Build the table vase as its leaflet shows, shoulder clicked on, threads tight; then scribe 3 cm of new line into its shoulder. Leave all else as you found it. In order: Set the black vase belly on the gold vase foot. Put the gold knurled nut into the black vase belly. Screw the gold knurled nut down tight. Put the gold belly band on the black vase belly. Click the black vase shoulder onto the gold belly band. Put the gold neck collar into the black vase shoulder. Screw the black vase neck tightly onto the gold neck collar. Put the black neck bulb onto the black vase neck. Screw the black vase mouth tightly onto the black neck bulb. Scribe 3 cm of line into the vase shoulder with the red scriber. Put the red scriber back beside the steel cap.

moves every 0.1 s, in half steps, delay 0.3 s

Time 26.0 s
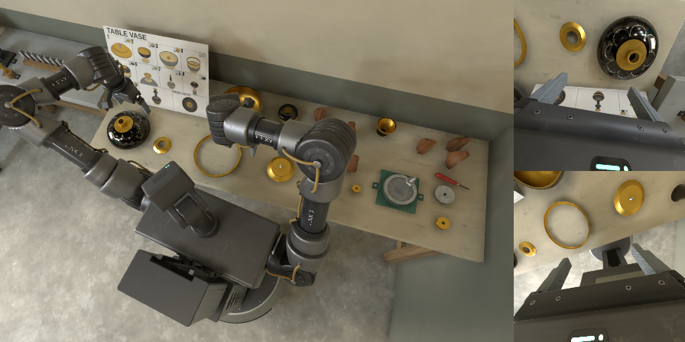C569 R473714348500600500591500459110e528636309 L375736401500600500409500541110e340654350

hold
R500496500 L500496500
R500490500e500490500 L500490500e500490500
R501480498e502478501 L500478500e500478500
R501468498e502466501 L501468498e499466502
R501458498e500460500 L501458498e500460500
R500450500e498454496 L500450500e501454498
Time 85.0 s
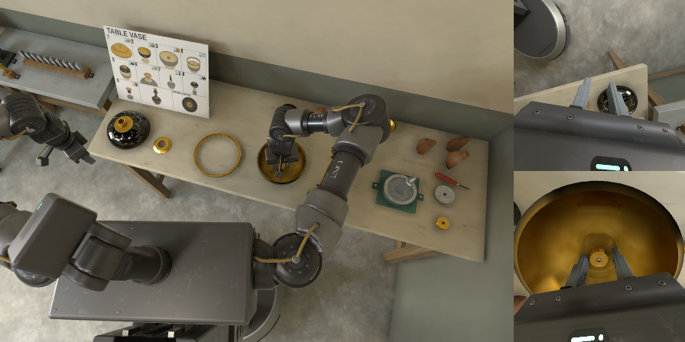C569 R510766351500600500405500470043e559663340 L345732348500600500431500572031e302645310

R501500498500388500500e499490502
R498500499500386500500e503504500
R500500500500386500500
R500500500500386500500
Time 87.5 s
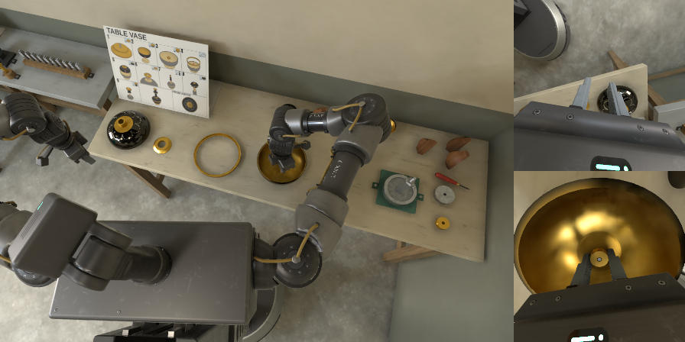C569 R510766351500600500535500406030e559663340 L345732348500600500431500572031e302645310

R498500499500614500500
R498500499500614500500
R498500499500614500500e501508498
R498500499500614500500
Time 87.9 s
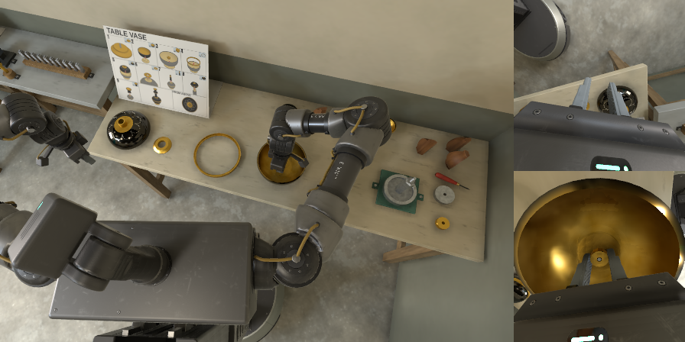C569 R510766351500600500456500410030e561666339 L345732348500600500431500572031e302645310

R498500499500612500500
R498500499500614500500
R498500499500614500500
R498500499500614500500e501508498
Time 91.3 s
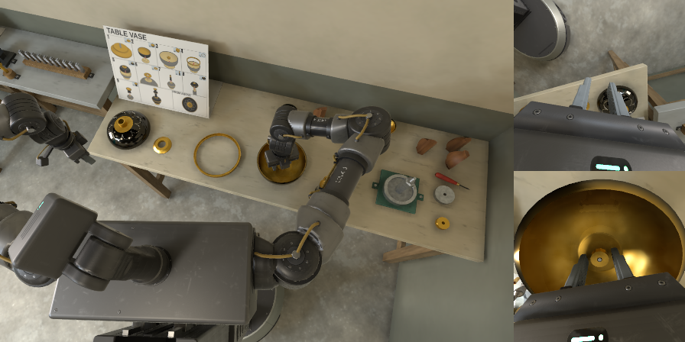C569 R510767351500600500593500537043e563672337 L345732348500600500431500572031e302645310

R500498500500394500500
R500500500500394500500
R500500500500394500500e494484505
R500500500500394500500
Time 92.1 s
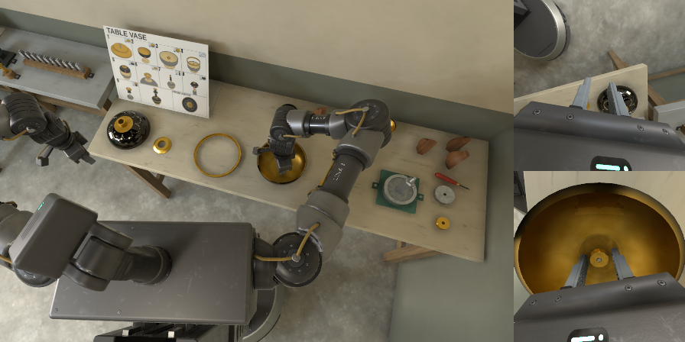C569 R510767351500600500460500591043e561667339 L345732348500600500431500572031e302645310

R500500500500394500500
R500500500500394500500
R500500500500394500500e492484507
R501500498500394500500
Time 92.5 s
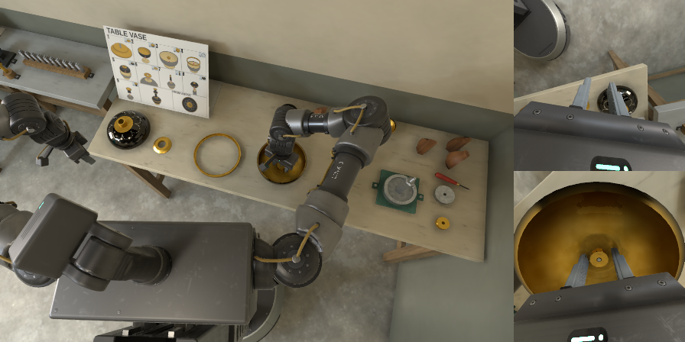C569 R510767351500600500412500547043e560665339 L345732348500600500431500572031e302645310

R500498500500394500500
R500498500500416500460
R500500500500456500460
R500502500500488500460
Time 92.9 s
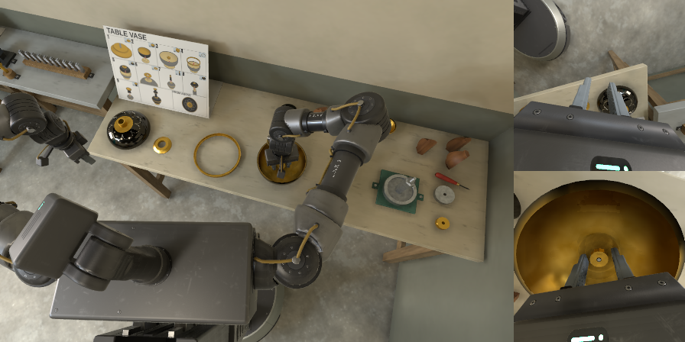C569 R510767351500600500404500473043e558662340 L345732348500600500431500572031e302645310

R500500500499500502462
hold
hold
R500500500500522500500
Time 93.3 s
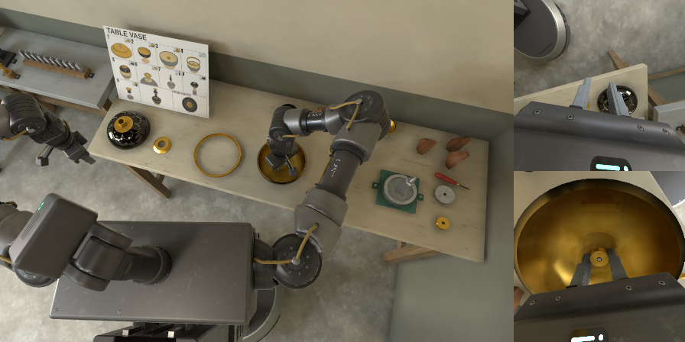C569 R510766351501600500420501439030e558661341 L345732348500600500431500572031e302645310

R498500499500562500500e503504500
R498500499500592500500
R498500499500602500500
R498500499500604500500e508512496
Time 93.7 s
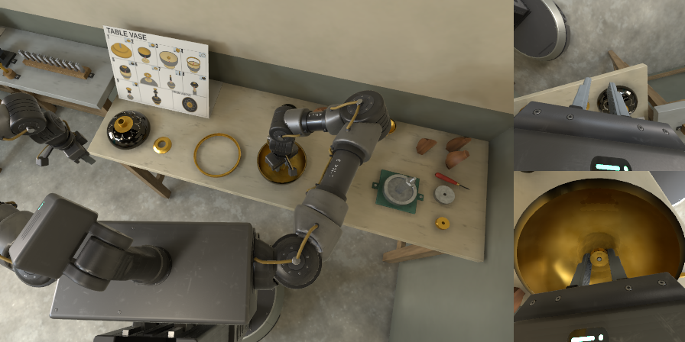C569 R510766351500600500417500444030e558662340 L345732348500600500431500572031e302645310

R498500499500604500500
R498500499500606500500
R498502499500606500500e504508498
R498504499500606500500
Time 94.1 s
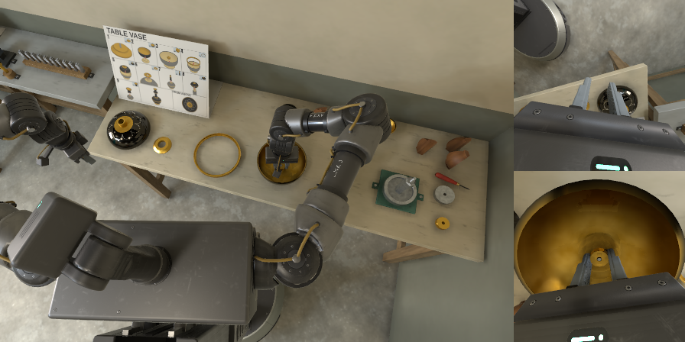C569 R510766351500600500400500509030e559664340 L345732348500600500431500572031e302644310

R498506499500604500500
R498510499500606500500
R498514499500606500500
R498516499500600500500e502522497
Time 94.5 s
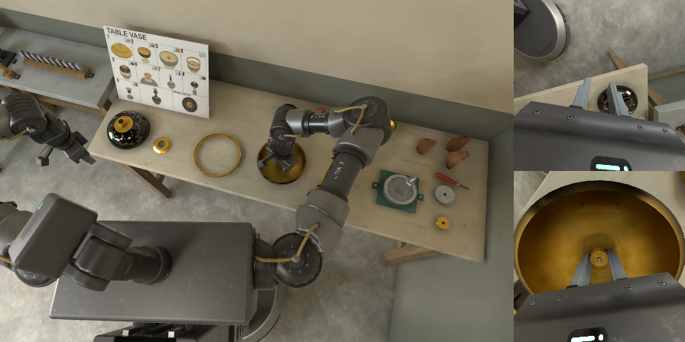C569 R510767351500600500440500580030e561666339 L345732348500600500431500572031e302645310

R498516499500588500500e498518499
R498516499500580500500e498518499
R498516499500578500500e501516498
R498516499499578502500
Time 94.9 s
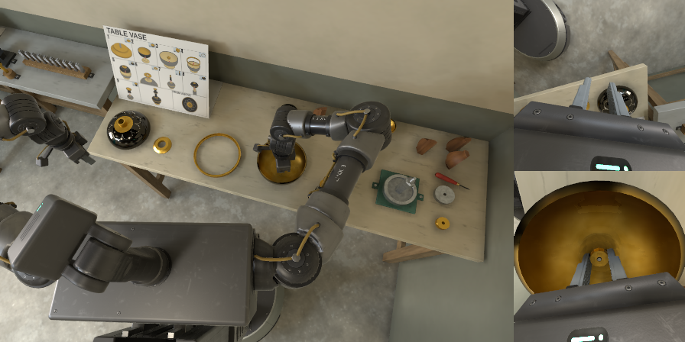C569 R510767351500600500500500600030e562669338 L345732348500600500431500572031e302645310

R498516499499578502500
R498516499499580502500
R500516500499580502500
R501512498499564502500
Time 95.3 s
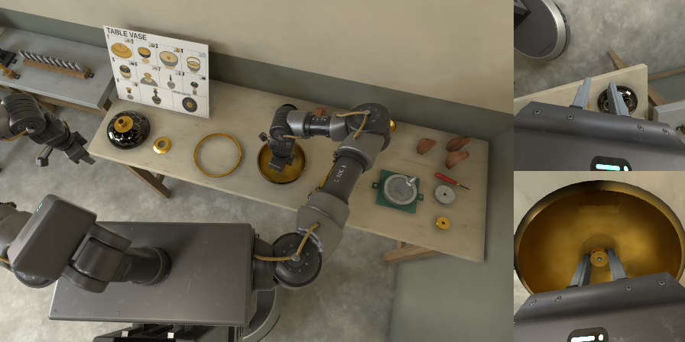C569 R510767351500600501553499585030e562670338 L344732348500600500431500572031e302645310

R501508498500534500500
hold
hold
R500508497500522500500
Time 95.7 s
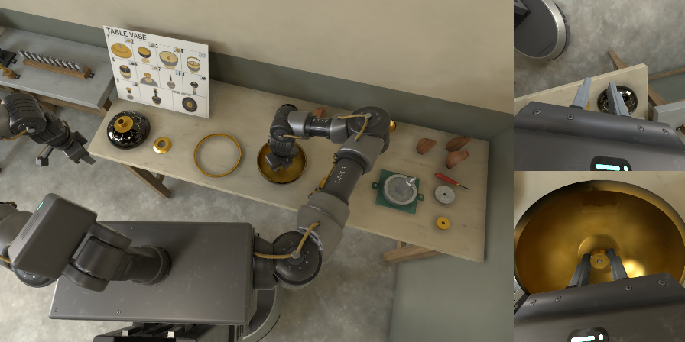C569 R510768352500600500587500549032e563673337 L344732348500600500431500572031e302645310

R500508497500542500500e497506500
R498508499500552500500e500504500
R498510499500548500500
R500510500500532500500
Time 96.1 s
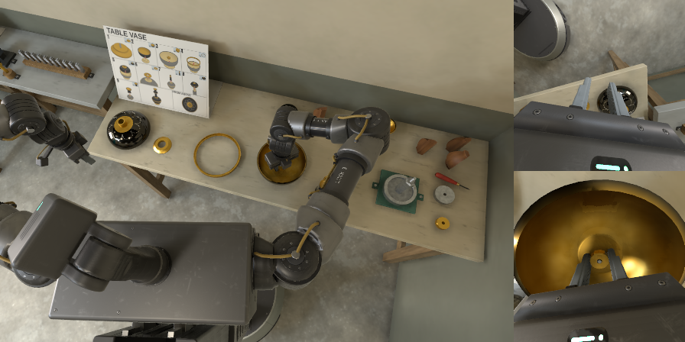C569 R510768351500600500591500540031e563674337 L344732348500600500431500572031e302645310

hold
hold
R500512500
R500514500500504500500
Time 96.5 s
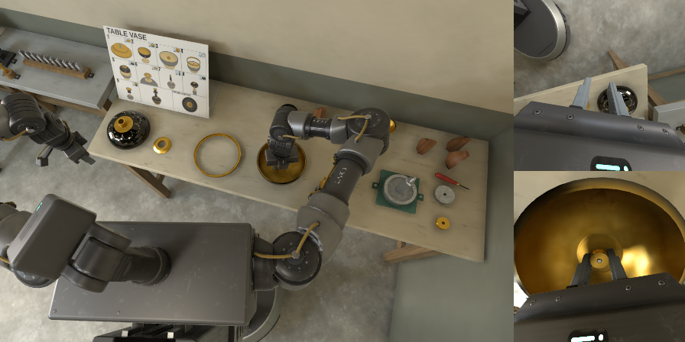C569 R510768351500600500599500511030e563674337 L344732348500600500431500572031e302645310

R500514500500510500500
R500514500500518500500
R502514501500522500500
R503514500500522500500
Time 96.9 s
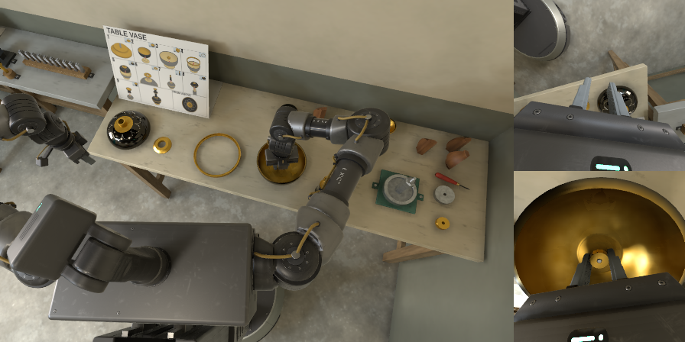C569 R510768351500600500600500510030e563674337 L345732348500600500431500572031e302645310

hold
R501514498500508500500
hold
hold
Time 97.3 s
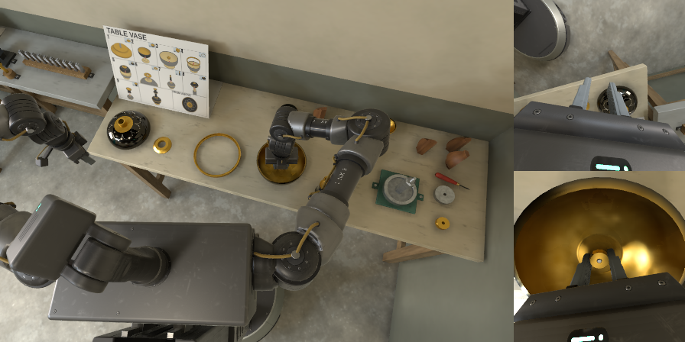C569 R510768351500600500600500498030e563674336 L344732348500600500431500572031e302645310

R500508500500502500500
R500504500500500500526
hold
hold
R500502500
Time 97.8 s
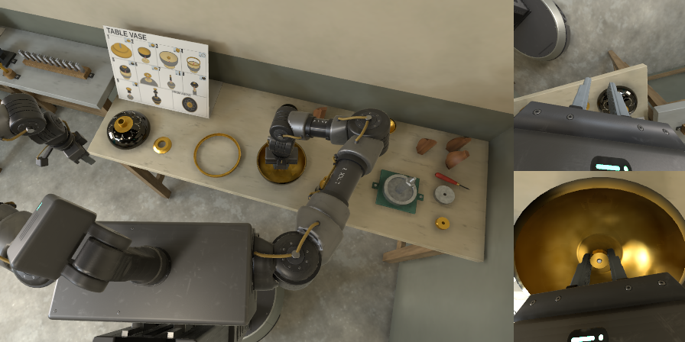C569 R510768351500600500600500497030e563675336 L344732348500600500431500572031e302645310

hold
hold
R500498500500498500500
R500492500
R500474500500496500500
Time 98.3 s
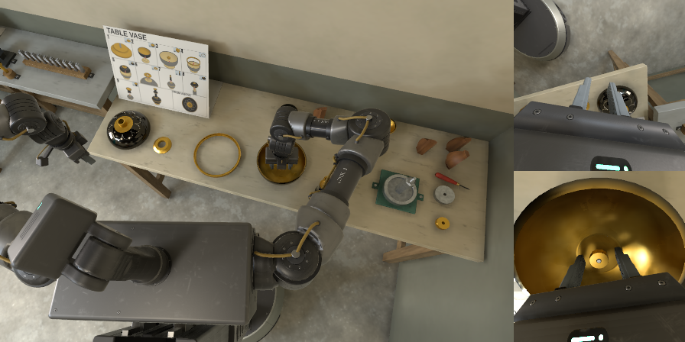C569 R510768351500600500600500497055e563674336 L345732348500600500431500572031e302645310

R500452500500494500500e498452506
R500434500500490500500e501428506
R497424500500488500500e496416505 Le500500500
R487426498500486500500e488422506
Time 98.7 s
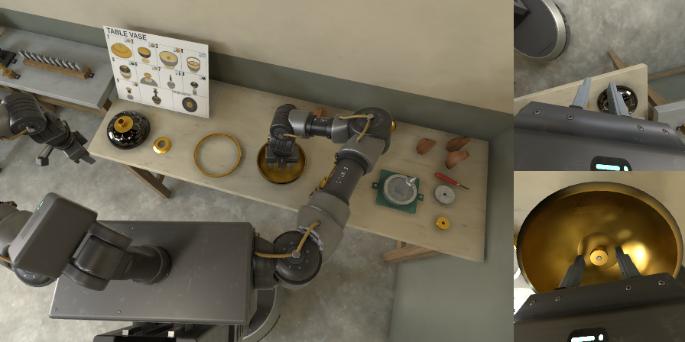C569 R510764351500600500600500499056e563673336 L345732348500600500431500572031e302645310

R474434496500480500480e475432511
R448454494498468499500
R420474494498456499500
R400492491498442499500
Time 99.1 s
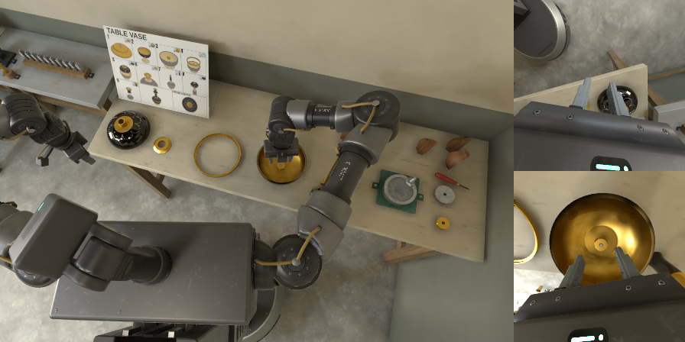C569 R508749351500600501600500508056e563658338 L345732348500600500431500572031e302645310

R390502492500432500500
R388514490499426502500
R391524490499426502500e395514532
R397538489500428500500e390522526
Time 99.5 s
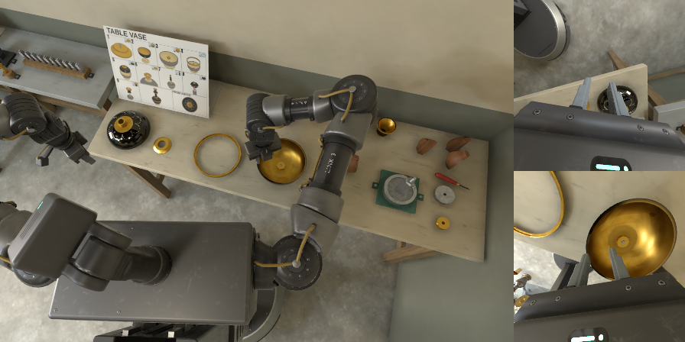C569 R491744350501600500591499541036e549651344 L345732348500600500431500572031e302644310

R400550491502430501500e394532519
R403556491502432501500e397540512
R404556492502434501500e399540506
R415550490500442500500e410536498 Le498504499
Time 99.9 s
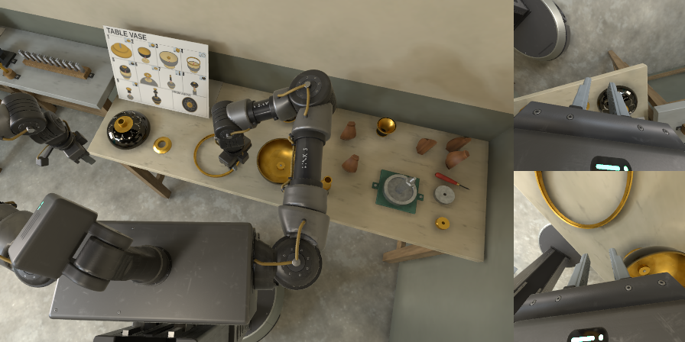C569 R469751347501600500558500581036e526655351 L345732348500600500431500572031e302645310

R433538493500454500500e429526495 Le502500501
R456526495502470501500e451516496
R478514499502484501500
R493504500
